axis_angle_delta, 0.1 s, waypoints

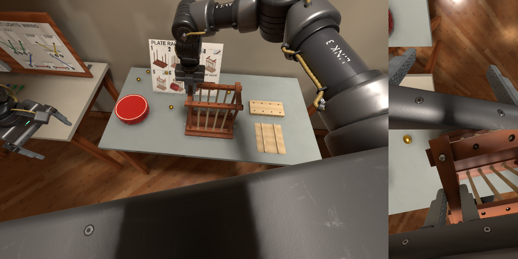R 588 -85 1054, 0 0 -100, -28 -96 0, 21. L 401 381 1132, 0 0 -100, -87 50 0, 110. Base. Head -11 61. Camera 114 -11 1573, 47 -9 -88, -18 -98 0

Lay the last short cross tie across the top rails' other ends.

right position: 0.0 0.0 -0.1; rotation: -0.31 -0.94 0.15 0.1; gripper: 3.1
left position: 0.0 0.0 0.0; rotation: -0.90 -0.22 -0.37 0.3
base: 0.0 0.0 0.0
